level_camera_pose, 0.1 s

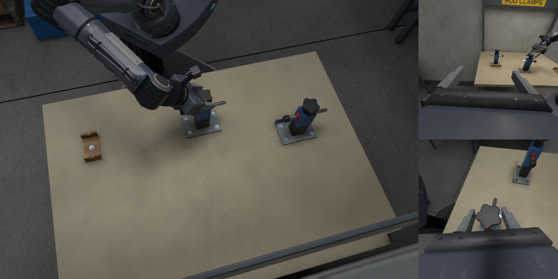R 33 907 563, 59 71 39, 55 0 -84, 60. L 291 748 1126, 24 16 -96, -97 4 -24, 110. Base. Camera 1074, 5 90 42, 100 -5 0
R508727391559571539555500416060 L573687531524516404403504476110 B500500500

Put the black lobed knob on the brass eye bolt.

R508727391559571539555500416065
